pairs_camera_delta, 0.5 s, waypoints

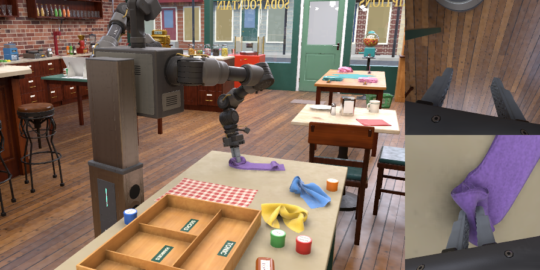R 168 122 1948, 19 98 0, 55 -11 -83, 12. L -254 -175 2188, 0 96 26, -86 -14 50, 59. Base. Camera 657, 0 -96 -26

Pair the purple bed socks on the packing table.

R: position x=+7 y=-19 z=-10 rotation rx=+11.3 ry=-8.6 rz=+7.5 grip=-3 | L: position x=+0 y=+0 z=+0 rotation rx=-0.1 ry=+0.0 rz=-0.2 | base forward=+0 left=+0 turn_left=+0.0
